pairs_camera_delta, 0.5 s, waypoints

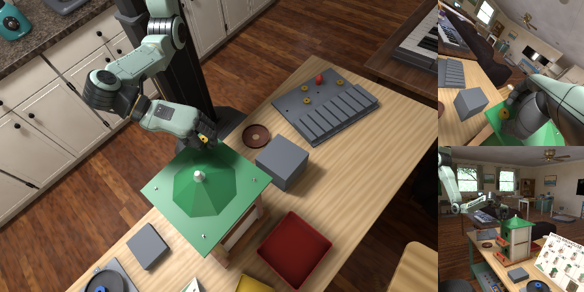R -47 -16 690, 42 52 75, 87 2 -50, 35, tips 19 29 148, 31 83 150, 8 84 150, -13 48 80. Base. Camera 915, -18 -50 -85

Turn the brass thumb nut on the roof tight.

position x=+7 y=-4 z=+1 rotation rx=-0.6 ry=-0.2 rz=-0.4 grip=+1 thumb thumb_x=+0 thumb_y=-1 thumb_z=+0 index index_x=+0 index_y=+0 index_z=+0 ring ring_x=+0 ring_y=+0 ring_z=+0 | base forward=+0 left=+0 turn_left=+0.0
